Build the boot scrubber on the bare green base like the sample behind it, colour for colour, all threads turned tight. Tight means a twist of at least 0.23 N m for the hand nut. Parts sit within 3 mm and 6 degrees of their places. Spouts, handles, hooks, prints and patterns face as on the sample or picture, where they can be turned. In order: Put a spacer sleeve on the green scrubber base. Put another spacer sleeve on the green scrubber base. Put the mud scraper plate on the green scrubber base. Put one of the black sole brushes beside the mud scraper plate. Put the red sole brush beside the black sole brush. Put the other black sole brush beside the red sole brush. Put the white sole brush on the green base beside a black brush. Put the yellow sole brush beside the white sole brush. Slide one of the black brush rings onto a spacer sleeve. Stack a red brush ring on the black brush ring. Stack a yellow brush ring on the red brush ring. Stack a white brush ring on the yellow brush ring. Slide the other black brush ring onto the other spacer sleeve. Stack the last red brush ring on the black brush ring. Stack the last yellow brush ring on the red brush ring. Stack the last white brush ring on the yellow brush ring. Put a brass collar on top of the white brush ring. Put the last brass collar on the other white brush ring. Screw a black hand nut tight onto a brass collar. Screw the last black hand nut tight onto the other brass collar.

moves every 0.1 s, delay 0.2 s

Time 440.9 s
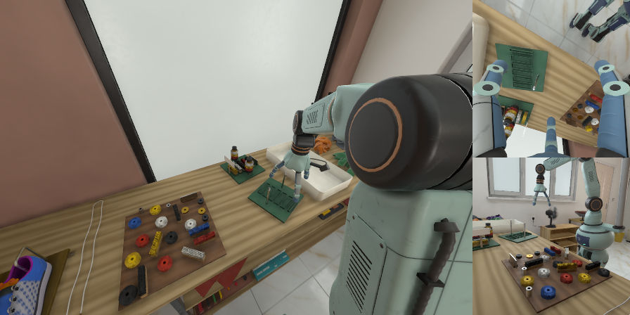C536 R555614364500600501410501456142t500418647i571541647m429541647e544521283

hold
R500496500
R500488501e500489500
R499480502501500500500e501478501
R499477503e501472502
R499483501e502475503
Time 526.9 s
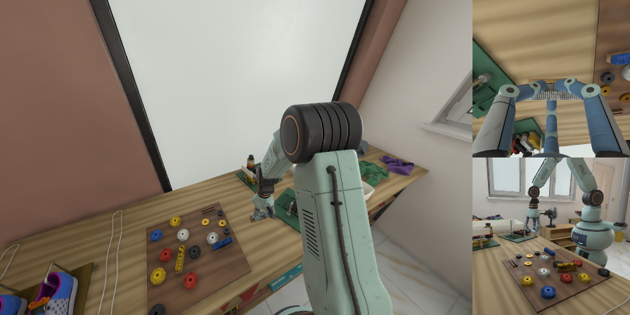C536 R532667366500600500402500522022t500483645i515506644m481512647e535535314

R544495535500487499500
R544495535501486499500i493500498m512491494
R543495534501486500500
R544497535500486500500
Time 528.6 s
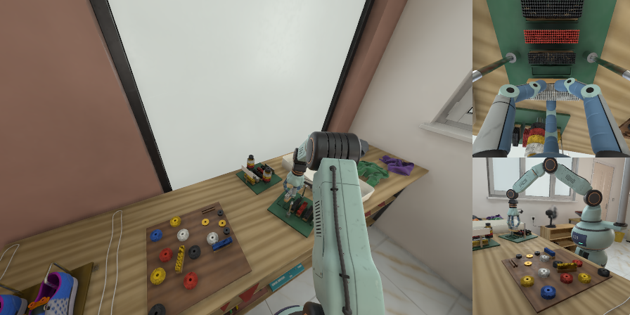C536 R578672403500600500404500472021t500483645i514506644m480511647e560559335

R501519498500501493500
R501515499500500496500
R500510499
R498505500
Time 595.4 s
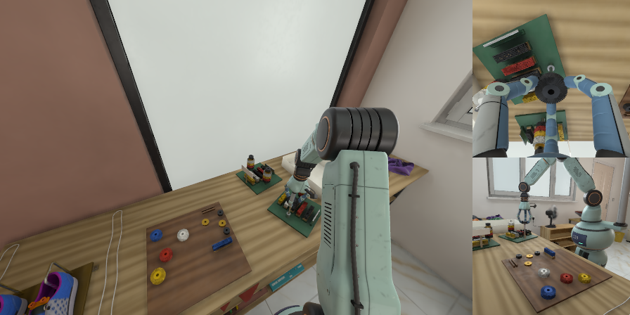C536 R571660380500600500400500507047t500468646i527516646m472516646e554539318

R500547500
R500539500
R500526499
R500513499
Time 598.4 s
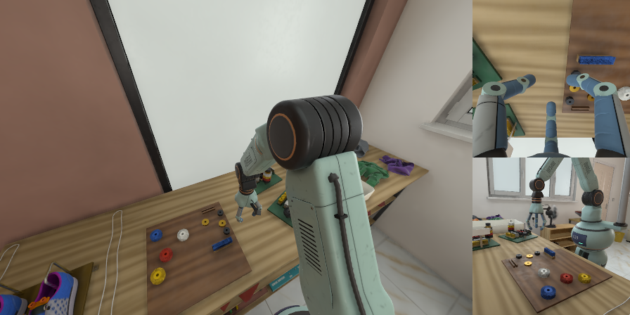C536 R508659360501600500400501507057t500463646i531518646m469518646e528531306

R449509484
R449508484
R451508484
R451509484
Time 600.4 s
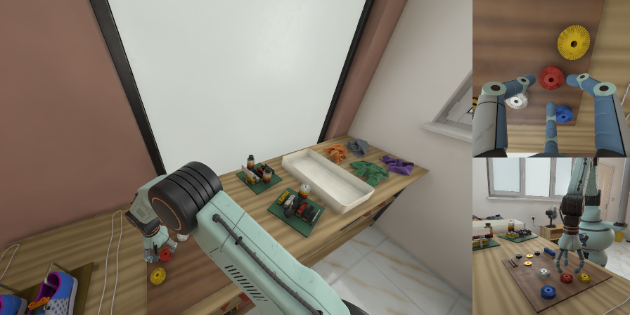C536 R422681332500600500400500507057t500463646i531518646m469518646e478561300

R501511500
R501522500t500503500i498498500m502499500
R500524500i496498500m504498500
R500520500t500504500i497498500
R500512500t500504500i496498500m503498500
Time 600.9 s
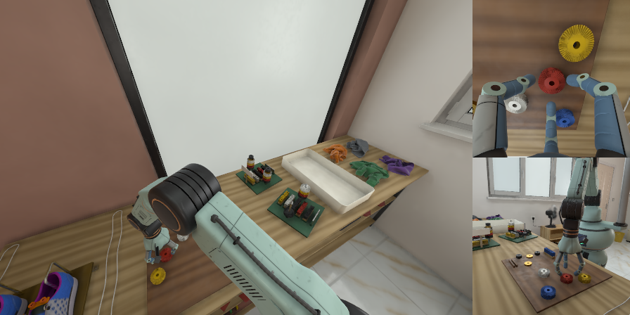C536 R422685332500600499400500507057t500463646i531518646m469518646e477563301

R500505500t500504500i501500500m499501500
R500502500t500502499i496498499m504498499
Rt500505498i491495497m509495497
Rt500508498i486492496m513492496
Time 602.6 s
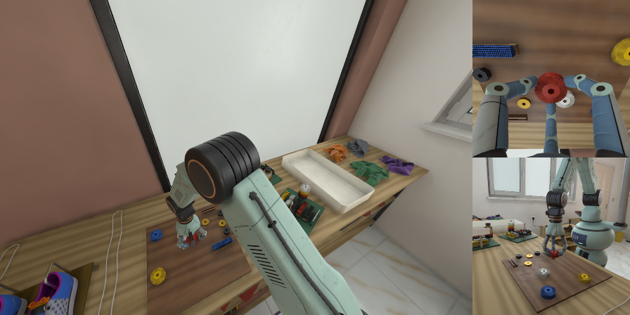C536 R454675342499600500400499507048t500468646i528516646m473515646e496546306

R552489517
R552489517
R552488517
R552488518
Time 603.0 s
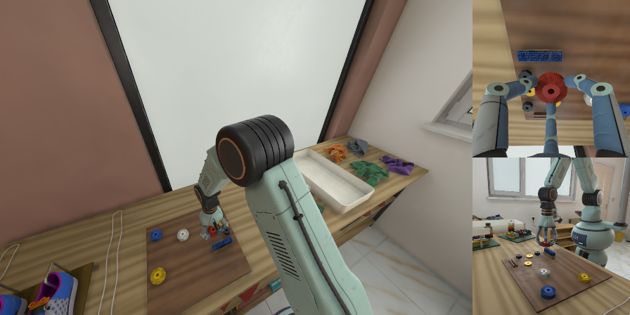C536 R477670349499600500400500507048t500468646i528516646m473515646e509539308

R552489517
R551489517500500500500
R551489517
R553489517
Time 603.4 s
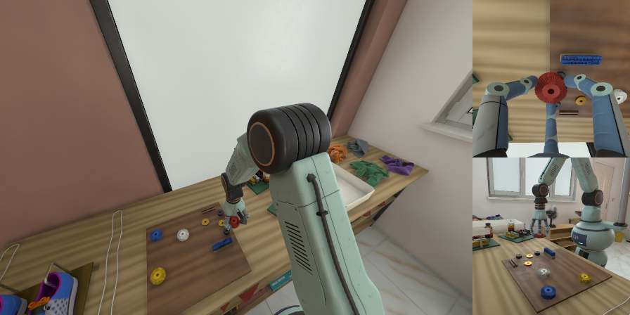C536 R500665357500600500400500507048t500468646i528516646m473515646e522534309

R552489517
R552489518
R552489518
R552489517
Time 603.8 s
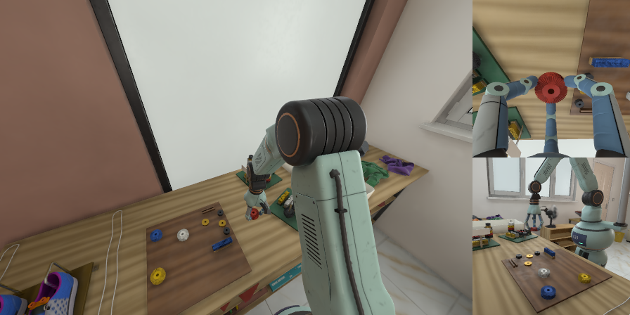C536 R523660364499600500400499507048t500468646i528516646m473515646e533532309

R552489517i488495496m512495496
R552489517
R552490518
R550494517
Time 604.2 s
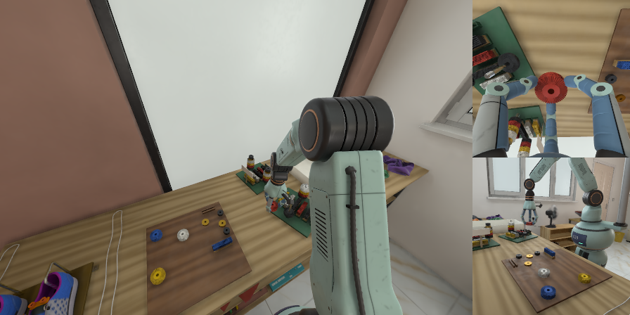C536 R546655372499600500400499507048t500468646i528516646m473516646e543532311

R546498515
R531506510
R513513504
R502510501
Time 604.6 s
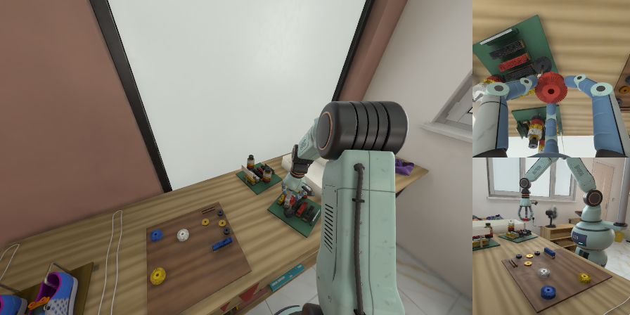C536 R568653379500600500400500507048t500468646i528516646m473516646e552535314

hold
hold
R500500500
hold
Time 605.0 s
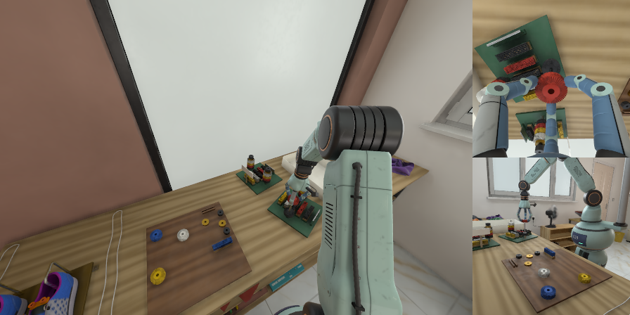C536 R571656380500600500400500507048t500468646i528516646m473516646e554537317

hold
R499501500
R499502500
R499505500
R500509500
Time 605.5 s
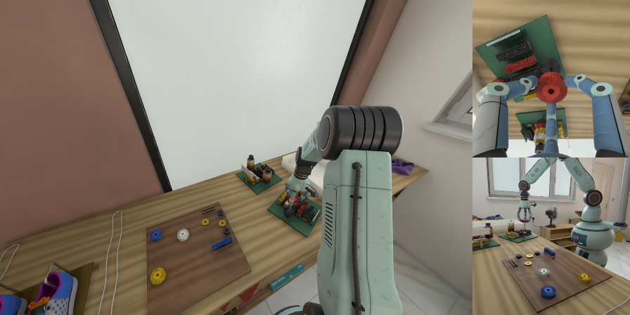C536 R571657380500600500400500507048t500468646i528516646m473516646e554537317

R500516500
R500523500
R500532500
R500538500
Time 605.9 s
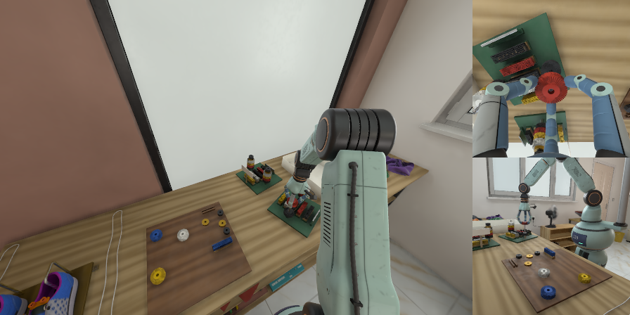C536 R571662380500600500400500507048t500468646i528516646m473516646e555539319

R500531500
R500521499
R500511499
hold
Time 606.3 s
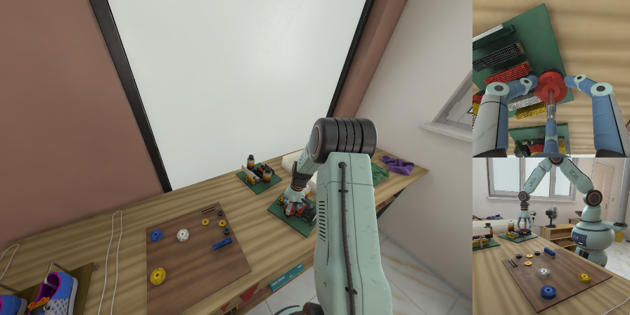C536 R571676380500600500400500507048t500468646i528516646m473516646e556547326

hold
hold
R500499500t500506498i491496497m509495497
Rt500502499i497499499m503498499
R500498500t500499500i501501500m499501500
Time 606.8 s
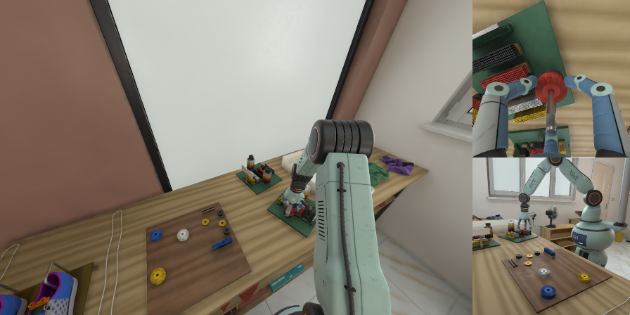C536 R571678380500600500400500507048t500468646i527516646m473516646e556548327

R500496500t500497500i503501500m498502500
R500488500i502501500
R500476500m499501500
R497462499i501501500m499501500
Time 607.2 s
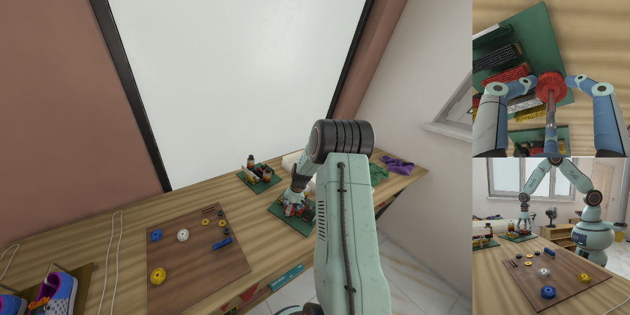C536 R571677380500600500400500507051t500466646i529517646m471517646e556548327

R493454497t500499500i501501500m498501500
R484452493i502501500
R474457488
R462470482t500499501m499500501
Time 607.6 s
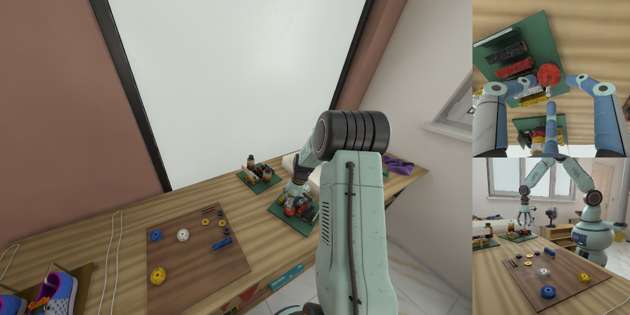C536 R569662380500600501400500507055t500464646i530518646m470518646e554539319

R454485479
R450497478
R450506477
R450510477
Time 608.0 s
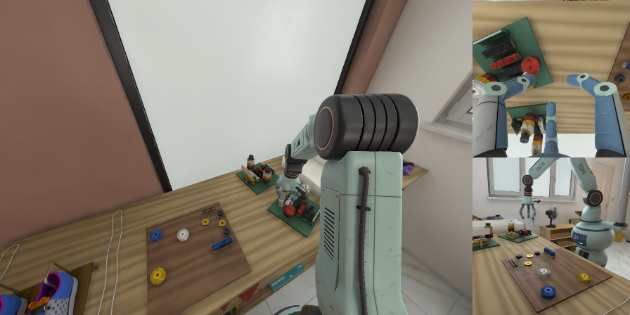C536 R554648373501600501400501507058t500463647i532518646m468518647e546530307

R449511477
R450511477
R451511478
R450511477
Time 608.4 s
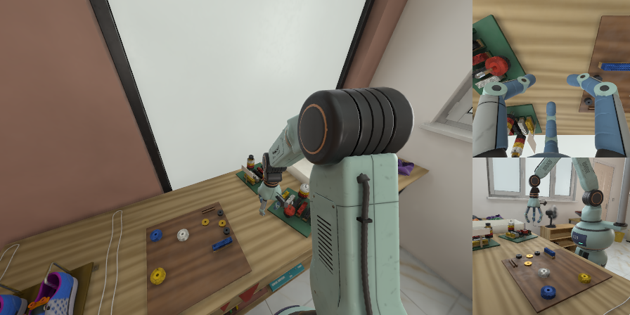C536 R532652363501600500400501507058t500463647i532518646m468518647e537527302

R451511477
R450512477
R451512478
R450511477
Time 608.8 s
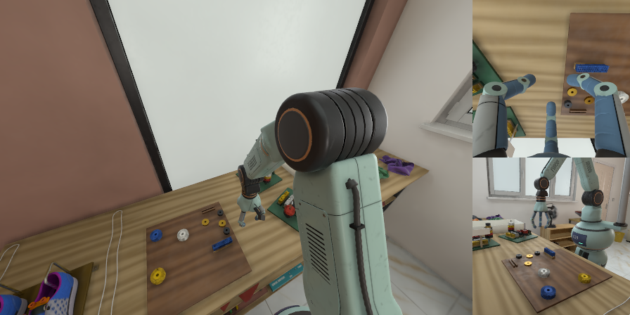C536 R510657353500600500400500507058t500463647i532518646m468518647e528528300

R450511477
R450511478
R450511478500500500500
R450511478
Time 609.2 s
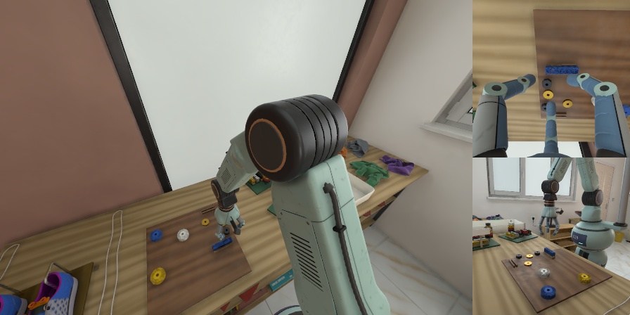C536 R489662343500600500400500507058t500463647i532518646m468518647e518530299

R451512478
R450512477
R450511477
R450511477
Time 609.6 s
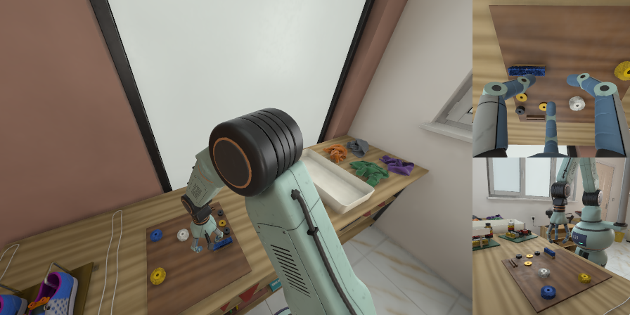C536 R467666333501600500400501507058t500463647i532518646m468518647e505535298

R450511478
R450512478
R450513477
R453513479
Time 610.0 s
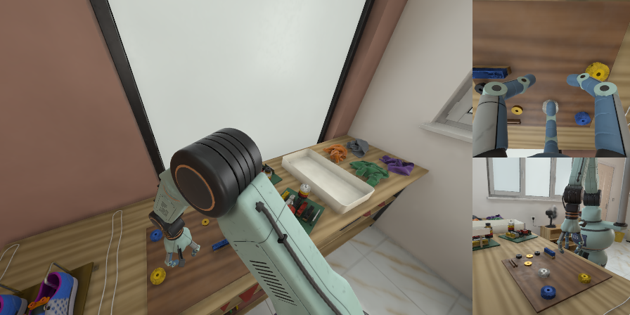C536 R445671323501600500400501507058t500463647i532518646m468518647e492542295

R458513481
R470514486
R485514493
R494509498
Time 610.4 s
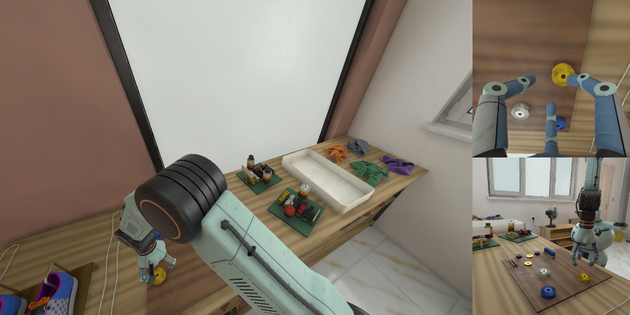C536 R425677314501600500400501507058t500463647i532518646m468518647e480552291

hold
hold
hold
hold
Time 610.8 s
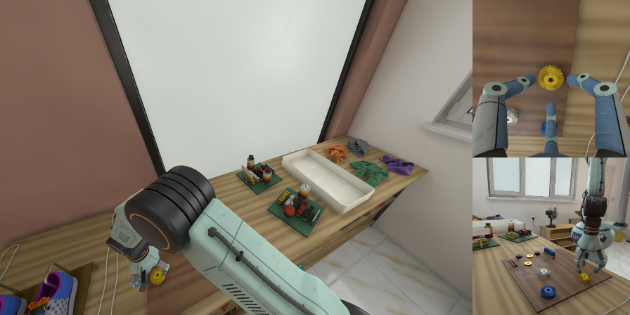C536 R420681312500600500400500507058t500463647i532518646m468518647e476556291

R501511500
R501521500t500503500i497498501m503499500
R500524500t500504499i496498500m505497499
R499520500t500505500m504498500
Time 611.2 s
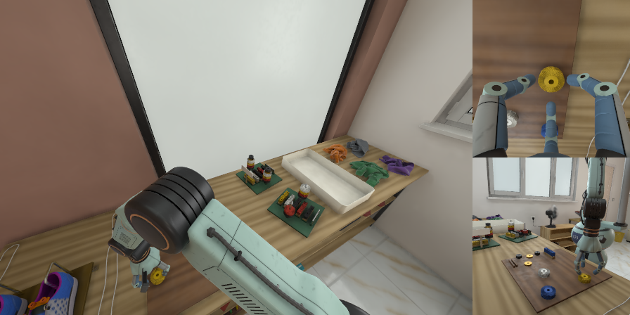C536 R421684312500600500400500507058t500463647i532518646m468518647e475557291

R500512500t500505500i496498500m505497500
R500505500t500501500i499499500m501499500
Rt500504498i494496498m506496498
Rt500508497i489494496m510494496
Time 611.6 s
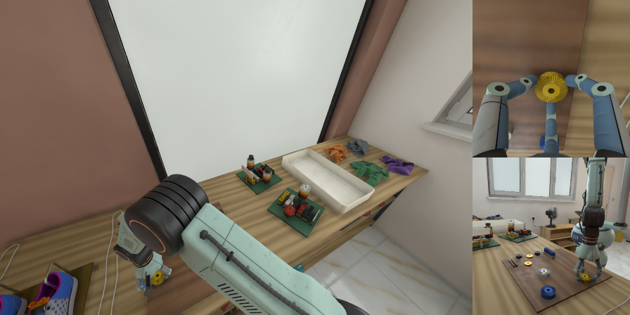C536 R420691312500600500400500507050t500467647i529517647m472517647e472562292

Rt500510497i487493496m512493496
hold
R501499500
R503490502m512494496
